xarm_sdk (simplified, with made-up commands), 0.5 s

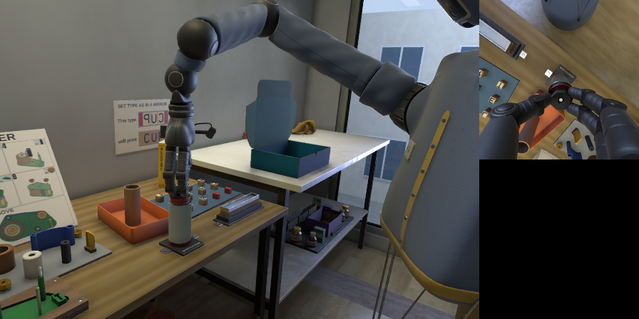R 701 -3 160, 0 0 -100, -8 100 0, 25, tips 0 -23 176, 15 25 178, -15 23 178. Camera 460 765 438, 12 -96 -25, -99 -14 5
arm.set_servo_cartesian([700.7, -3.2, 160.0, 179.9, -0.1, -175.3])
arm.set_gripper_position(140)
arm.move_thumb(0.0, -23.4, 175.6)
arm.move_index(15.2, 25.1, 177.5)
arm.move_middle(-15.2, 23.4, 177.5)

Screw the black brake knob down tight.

arm.set_servo_cartesian([697.2, -1.8, 158.5, 180.0, 0.1, -230.7])
arm.set_gripper_position(57)
arm.move_thumb(0.0, 6.0, 161.9)
arm.move_index(15.2, 0.2, 168.4)
arm.move_middle(-15.2, -1.3, 167.7)
